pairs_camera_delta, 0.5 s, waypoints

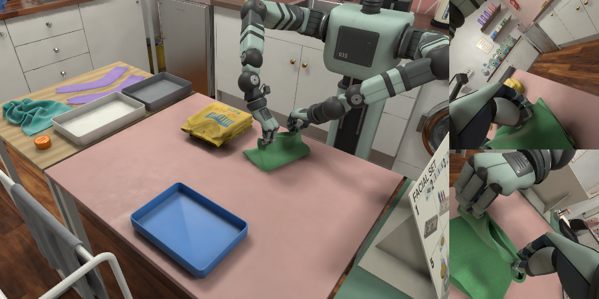R 142 -31 1137, -3 78 63, 62 50 -60, 3, tips 14 28 106, 19 43 106, 4 44 107, -11 38 102. L 252 -69 1204, -14 68 72, 61 63 -48, 0, tips 14 -37 103, 17 -50 105, 3 -47 105, -10 -43 102. Base. Camera 1534, 0 -81 -59

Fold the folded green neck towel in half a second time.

R: position x=+10 y=-2 z=-18 rotation rx=+0.9 ry=-0.4 rz=+0.9 grip=-3 thumb thumb_x=+1 thumb_y=+24 thumb_z=-9 index index_x=-2 index_y=-12 index_z=-4 middle middle_x=+0 middle_y=-9 middle_z=-4 ring ring_x=+0 ring_y=+0 ring_z=+0 | L: position x=+9 y=+1 z=-13 rotation rx=+1.0 ry=-0.4 rz=+0.5 thumb thumb_x=+0 thumb_y=-10 thumb_z=-4 index index_x=+0 index_y=+10 index_z=-4 middle middle_x=+1 middle_y=+4 middle_z=-2 ring ring_x=+0 ring_y=+0 ring_z=+0 | base forward=+0 left=+0 turn_left=+0.0
